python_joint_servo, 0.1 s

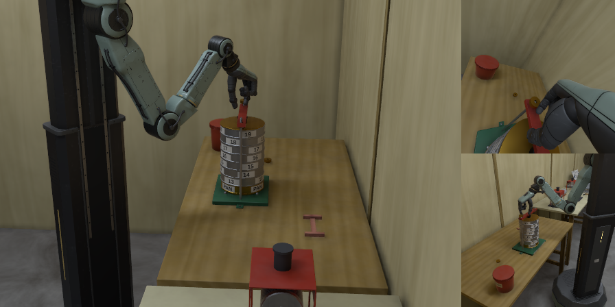R joints -89 20 118 3 -101 -4, 58 554 338, 0 0 -100, -9 100 0, 21, tips 20 28 149, 20 84 150, 8 52 90, -13 48 80. Torso joints 787. Base. Camera 1757 -972 985, -71 61 -35, 66 76 0
arm.servo_j([-1.556, 0.354, 2.061, 0.060, -1.769, -0.072])
arm.gripper.move(0.021)
arm.move_thumb(0.020, 0.028, 0.149)
arm.move_index(0.020, 0.084, 0.150)
arm.move_middle(0.008, 0.052, 0.090)
arm.move_ring(-0.013, 0.048, 0.080)
torso.move(0.787)
base.move(0.000, 0.000, 0.000)

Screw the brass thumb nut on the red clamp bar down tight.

arm.servo_j([-1.595, 0.347, 2.074, 0.040, -1.777, -0.049])
arm.gripper.move(0.020)
arm.move_thumb(0.019, 0.027, 0.149)
arm.move_index(0.020, 0.080, 0.150)
arm.move_ring(-0.013, 0.049, 0.080)
